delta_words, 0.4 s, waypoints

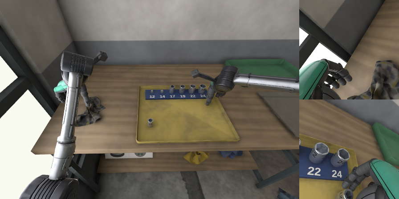R 282 449 459, -1 100 1, 46 -1 89, 26, tips 15 25 125, 24 64 126, 6 68 125, -10 40 66, -21 40 59. L -270 375 377, -1 100 0, 87 1 -49, 60, tips 15 -9 124, 21 -84 126, 4 -85 125, -12 -85 122, -28 -87 109. Base. Head -1 39. Camera 489, 0 70 71, 100 0 0

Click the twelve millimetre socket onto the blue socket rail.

R down 4 tipaway 0 close 25t500504500i499493499m500492500l500500500 L right 0t500500500i500500500m499501500r500500500l500500500 E500499
